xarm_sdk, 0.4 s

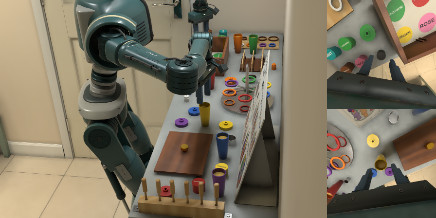R 330 -165 123, -1 1 -100, -48 -88 -1, 54. L 365 491 70, -1 0 -100, -81 -59 0, 46. Base. Camera 251 -1705 1009, -4 86 -52, 100 -1 -8
right.set_servo_cartesian([330.5, -164.9, 122.6, -179.6, 0.9, -28.4])
right.set_gripper_position(417)
left.set_servo_cartesian([365.2, 491.2, 70.3, 179.7, 0.4, -54.0])
left.set_gripper_position(352)
base.move(0.0, 0.0, 0.0)

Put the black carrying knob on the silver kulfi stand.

right.set_servo_cartesian([330.5, -164.7, 122.6, -179.6, 0.9, -28.4])
left.set_servo_cartesian([363.5, 494.1, 30.8, 179.8, 0.3, -54.1])
base.move(-0.1, 0.0, 0.0)
